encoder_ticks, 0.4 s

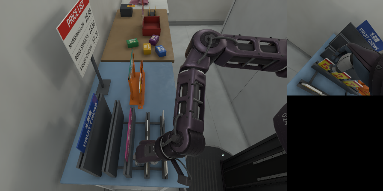R joints 96 3 -109 94 55 -70 95, 502 126 975, 0 0 -100, 99 16 0, 15, tips 13 26 104, 19 54 105, 6 54 105, -8 34 55, -18 32 50. Torso joints 704. Base. Camera 480 228 1482, 13 -59 -80, -98 -19 -2
3135,2077,811,3120,2676,1253,3124,15,13,26,104,19,54,105,6,54,105,-8,34,55,-18,32,50,704,0,0,2048

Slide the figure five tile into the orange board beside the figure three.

3113,2072,800,3109,2653,1261,3132,5,13,31,105,19,50,105,6,49,105,-9,34,56,-18,33,50,704,0,0,2048
